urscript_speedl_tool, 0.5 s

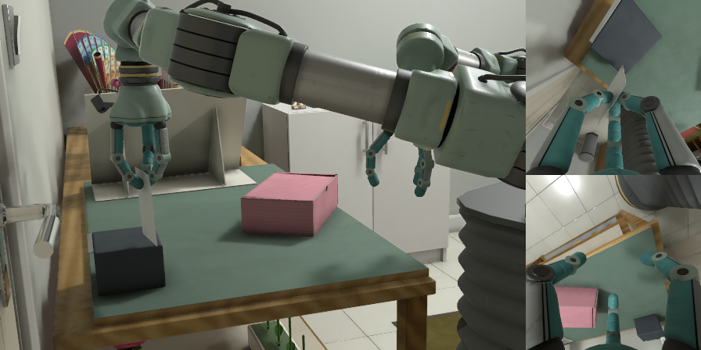R 246 298 1176, -11 99 -2, -65 -9 -75, 87, tips 0 -52 147, 45 25 146, -45 26 147. L -195 235 1012, -3 100 -2, 6 2 100, 0, tips 0 9 147, 7 -4 146, -5 -1 143. Base. Camera 439, -1 23 97, 100 4 0

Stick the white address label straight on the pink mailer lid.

speedl(in_tool([0.000, -0.001, 0.000, 0.00, 0.00, 0.00]), a=5) # right
rq_move(98) # right
set_thumb([0.000, 0.000, 0.000]) # right
set_index([0.000, 0.000, 0.000]) # right
set_middle([0.000, 0.000, 0.000]) # right
speedl(in_tool([-0.001, 0.001, -0.001, 0.00, 0.00, 0.00]), a=5) # left
rq_move(255) # left
set_thumb([0.000, 0.000, 0.000]) # left
set_index([0.000, 0.000, 0.000]) # left
set_middle([0.000, 0.000, 0.000]) # left
set_base([0.002, -0.009, 0.014])
